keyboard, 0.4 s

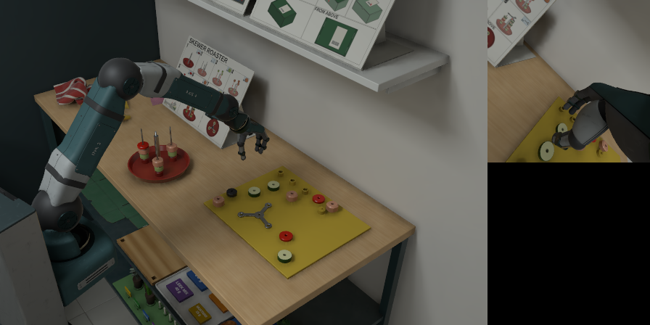R 23 943 1406, -1 100 0, 76 1 65, 49, tips 15 15 124, 24 79 126, 7 79 125. Base. Camera 1081, 0 57 82, 100 0 0

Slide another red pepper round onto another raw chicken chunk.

> d90 f18 s33 e7 x1
